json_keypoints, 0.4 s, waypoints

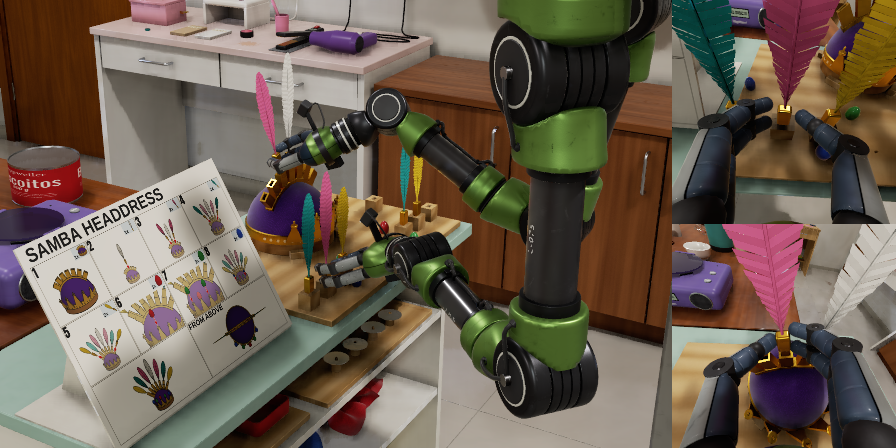R 677 -250 189, 88 -24 -40, -15 -95 26, 12, tips 0 -16 145, 12 14 146, -12 14 147. L 503 -97 63, 91 -10 -41, -11 -99 0, 24, tips 0 21 146, 12 -20 147, -12 -20 147. Base. Camera -159 1366 816, 38 -84 -39, -91 -41 0
{"right": {"points": [570.6, -220.6, 237.1, 679.1, -234.4, 185.0, 674.3, -265.4, 193.4], "thumb": [0.0, -15.9, 145.1], "index": [11.5, 13.5, 146.3], "middle": [-11.5, 13.9, 146.6]}, "left": {"points": [394.0, -84.9, 111.8, 500.4, -119.2, 62.8, 505.4, -75.2, 62.9], "thumb": [0.0, 21.0, 145.6], "index": [11.5, -20.4, 146.9], "middle": [-11.5, -20.4, 146.9]}, "base": [0.0, 0.0, 0.000]}

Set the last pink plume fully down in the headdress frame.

{"right": {"points": [570.0, -223.9, 225.9, 677.5, -243.8, 175.5, 674.5, -262.9, 180.6], "thumb": [0.0, -11.7, 143.9], "index": [11.5, 10.3, 145.2], "middle": [-11.5, 10.6, 145.6]}, "left": {"points": [398.5, -85.7, 110.1, 504.8, -120.0, 61.1, 509.9, -76.1, 61.2], "thumb": [0.0, 21.8, 145.8], "index": [11.5, -20.3, 147.0], "middle": [-11.5, -20.3, 147.0]}, "base": [0.1, 0.0, 0.000]}
